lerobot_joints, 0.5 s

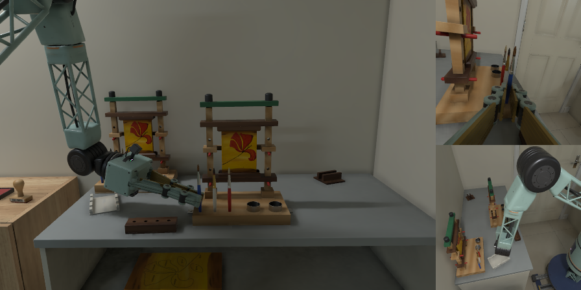R joints -41 53 117 -72 77 169, 683 151 69, 42 -86 -28, -90 -44 0, 8. Torso joints 31. Base. Camera 133 -440 402, 72 65 -23, 67 -74 -2
{"j1.pos": -40.9, "j2.pos": 52.6, "j3.pos": 116.6, "j4.pos": -72.4, "j5.pos": 76.8, "j6.pos": 169.2, "grip.pos": 5, "t1.pos": 30.7, "forward.pos": 0.0, "left.pos": 0.0, "turn_left.pos": 0.0}

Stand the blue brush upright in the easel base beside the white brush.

{"j1.pos": -40.9, "j2.pos": 53.5, "j3.pos": 116.4, "j4.pos": -72.5, "j5.pos": 76.4, "j6.pos": 169.8, "grip.pos": 0, "t1.pos": 30.7, "forward.pos": 0.0, "left.pos": 0.0, "turn_left.pos": 0.0}
